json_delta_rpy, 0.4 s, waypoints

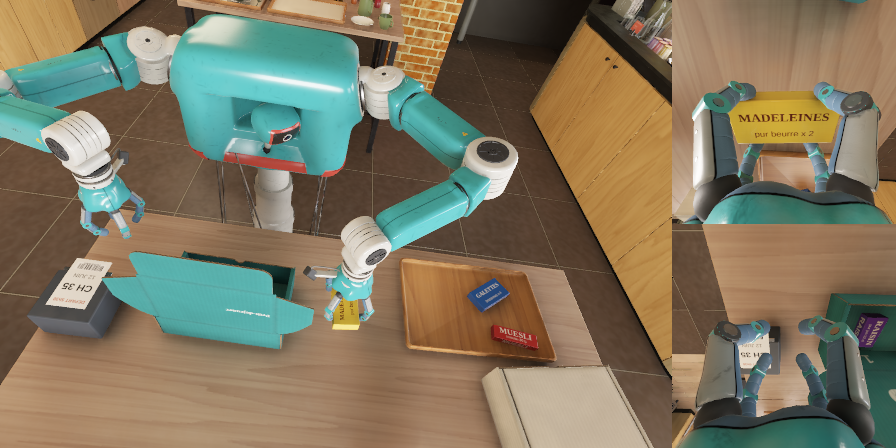R 402 -241 1026, -1 -1 -100, 70 71 -1, 46, tips 0 -29 123, 30 0 123, 0 30 123, -29 0 123. L 464 247 942, 1 -1 -100, -63 -78 1, 79, tips 0 49 123, 47 0 123, 0 -43 123, -42 0 123. Base. Camera 857 166 1636, -66 5 -75, -8 99 13

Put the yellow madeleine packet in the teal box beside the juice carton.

{"right": {"thumb": {"thumb_x": 0.0, "thumb_y": 0.1, "thumb_z": 0.0}, "index": {"index_x": -0.5, "index_y": 0.0, "index_z": -0.1}, "middle": {"middle_x": 0.0, "middle_y": -0.2, "middle_z": -0.1}, "ring": {"ring_x": 0.5, "ring_y": 0.0, "ring_z": -0.1}}, "left": {"position": {"x": 0.1, "y": -3.3, "z": 27.5}, "rotation": {"roll": 0.0, "pitch": 0.1, "yaw": 0.0}, "grip": 0.51, "thumb": {"thumb_x": 0.0, "thumb_y": -5.7, "thumb_z": -0.1}, "index": {"index_x": -16.4, "index_y": 0.0, "index_z": -1.8}, "middle": {"middle_x": 2.0, "middle_y": 14.0, "middle_z": -2.0}, "ring": {"ring_x": 11.8, "ring_y": 0.0, "ring_z": -1.6}}, "base": {"forward": 0.3, "left": 0.0, "turn_left": 0.0}}
